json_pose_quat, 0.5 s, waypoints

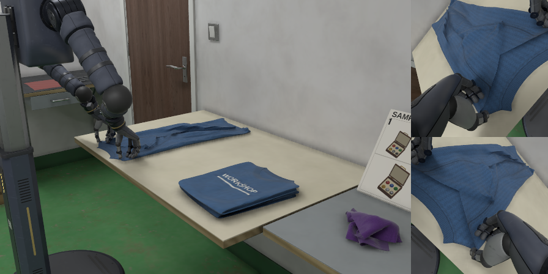R 282 -117 822, -20 -4 -98, 96 20 -20, 24, tips 15 27 124, 21 66 126, 4 66 126, -12 67 121, -28 69 109. L 294 122 822, -20 6 -98, -94 27 20, 24, tips 15 -27 124, 21 -67 125, 4 -66 125, -12 -67 122, -27 -69 109. Base. Camera -461 -1734 1489, 55 77 -32, 81 -59 -2
{"right": {"position": [0.282, -0.117, 0.822], "rotation": [0.064, -0.628, -0.772, 0.080], "gripper": 0.024, "thumb": [0.015, 0.027, 0.124], "index": [0.021, 0.066, 0.126], "middle": [0.004, 0.066, 0.126], "ring": [-0.012, 0.067, 0.121], "little": [-0.028, 0.069, 0.109]}, "left": {"position": [0.294, 0.122, 0.822], "rotation": [0.060, 0.597, -0.796, -0.083], "gripper": 0.024, "thumb": [0.015, -0.027, 0.124], "index": [0.021, -0.067, 0.125], "middle": [0.004, -0.066, 0.125], "ring": [-0.012, -0.067, 0.122], "little": [-0.027, -0.069, 0.109]}, "base": [0.000, 0.000, 0.000]}

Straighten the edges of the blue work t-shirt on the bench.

{"right": {"position": [0.280, -0.118, 0.837], "rotation": [0.066, -0.628, -0.771, 0.082], "gripper": 0.039, "thumb": [0.015, 0.021, 0.124], "index": [0.021, 0.076, 0.124], "middle": [0.004, 0.074, 0.124], "ring": [-0.012, 0.073, 0.121], "little": [-0.028, 0.075, 0.109]}, "left": {"position": [0.294, 0.122, 0.837], "rotation": [0.061, 0.597, -0.795, -0.084], "gripper": 0.038, "thumb": [0.015, -0.021, 0.125], "index": [0.021, -0.075, 0.126], "middle": [0.005, -0.075, 0.126], "ring": [-0.012, -0.074, 0.122], "little": [-0.027, -0.075, 0.109]}}
